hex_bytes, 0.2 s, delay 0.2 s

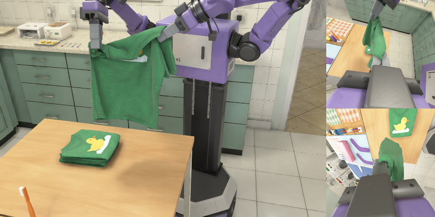R -211 284 908, -2 91 -41, 15 41 90, 3. L -10 264 925, -82 55 14, 17 0 99, 7. Base. Camera 1504, -1 49 87, 100 2 0

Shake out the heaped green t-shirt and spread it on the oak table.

800800800800800800FFF7FF8017F3800800800FFF800800800
